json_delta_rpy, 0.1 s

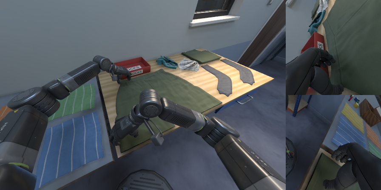R 297 108 836, 4 2 -100, -45 89 0, 62, tips 14 8 125, 21 85 126, 4 85 125, -12 86 122, -27 87 110. L 695 224 835, 22 14 -97, -64 76 -4, 62, tips 15 -9 124, 21 -85 126, 4 -86 126, -12 -86 122, -27 -88 109. Base. Head 7 37. Camera 160 12 1267, 68 10 -73, 12 -99 -2

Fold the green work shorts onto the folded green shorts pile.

{"right": {"position": {"x": 0.5, "y": -0.2, "z": -4.8}, "grip": 0.65}, "left": {"position": {"x": 0.7, "y": -0.2, "z": -3.7}, "grip": 0.65}}
